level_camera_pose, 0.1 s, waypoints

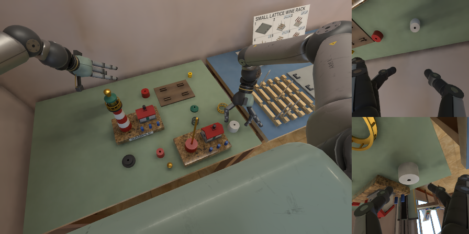R 295 668 402, -11 82 -56, 97 -3 -24, 76, tips 0 -47 145, 23 100 131, 0 46 147, -23 103 129. L -361 499 549, 4 83 56, -100 2 4, 61, tips 0 40 145, 23 -98 133, 0 -39 147, -23 -95 135. Base. Head -21 57. Camera 1530, 0 84 54, 100 0 0
R574667350489582444597497476076t500500500i500500500m500500500r500500500 L410625387504583556400502504061t500500500i500500500m500500500r500500500 B500500500 E500500

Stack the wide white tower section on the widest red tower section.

R574669350489582444597497477068t500504500i500502498m500495500r500498501 L410625387505583556400503505061i500496496m500499500r500496496 B501500500
